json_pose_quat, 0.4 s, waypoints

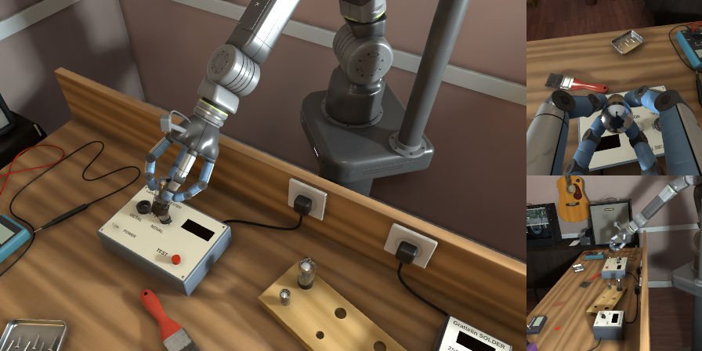R 507 285 199, 62 45 -65, 5 -84 -54, 29, tips 0 -22 145, 26 0 146, 0 23 146, -19 -1 145. Camera 438 827 794, -14 -66 -74, -98 22 -1
{"arm": {"position": [0.507, 0.285, 0.199], "rotation": [0.274, -0.904, 0.071, -0.319], "gripper": 0.029, "thumb": [0.000, -0.022, 0.145], "index": [0.026, 0.000, 0.146], "middle": [0.000, 0.023, 0.146], "ring": [-0.019, -0.001, 0.145]}}

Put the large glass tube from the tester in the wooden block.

{"arm": {"position": [0.497, 0.297, 0.198], "rotation": [0.283, -0.899, 0.068, -0.328], "gripper": 0.014, "thumb": [0.001, -0.014, 0.141], "index": [0.015, -0.005, 0.141], "middle": [0.001, 0.018, 0.143], "ring": [-0.014, -0.002, 0.142]}}
